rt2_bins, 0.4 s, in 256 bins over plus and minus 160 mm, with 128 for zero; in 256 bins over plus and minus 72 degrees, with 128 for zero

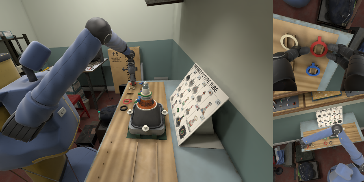R 668 287 22, -1 0 -100, 14 99 0, 49, tips 0 -37 160, 15 35 161, -15 35 161. Base. Camera 546 -787 522, 12 87 -48, 98 -18 -8

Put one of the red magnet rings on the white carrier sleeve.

0 128 128 128 128 128 128 186 128 131 127 128 124 127 128 124 127 128 128 128
